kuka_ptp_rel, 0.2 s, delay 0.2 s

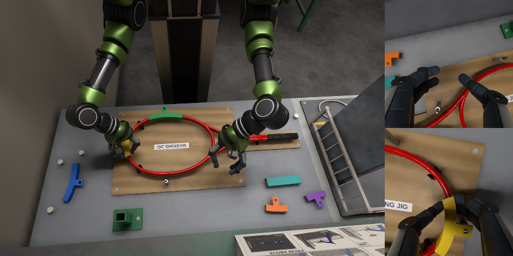R joints 23 -21 97 36 -94 45, 317 -236 59, 20 3 -98, 24 -97 2, 16, tips 0 -15 146, 12 16 147, -12 19 146. L joints -4 -17 105 47 -79 58, 421 100 142, 44 -16 -88, -34 -94 0, 34, tips 0 26 146, 12 -25 147, -12 -25 147. Torso joints 845. Base. Camera 629 -35 825, -46 5 -89, 7 100 2

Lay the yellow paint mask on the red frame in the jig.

R: PTP_REL {A1 0.14, A2 -0.03, A3 -0.20, A4 -0.05, A5 0.10, A6 -0.24}
R: GRIP(0.4)
L: GRIP(34.0)
